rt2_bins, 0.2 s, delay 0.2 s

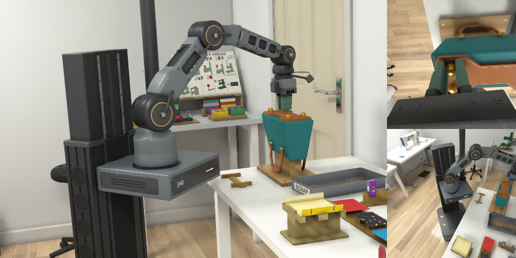R 290 495 240, 1 0 -100, 79 -61 1, 17. Base. Camera 1114 -1377 543, -54 82 -18, 84 54 -6

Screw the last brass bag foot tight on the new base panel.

0 128 128 128 129 129 39 255 128 128 128
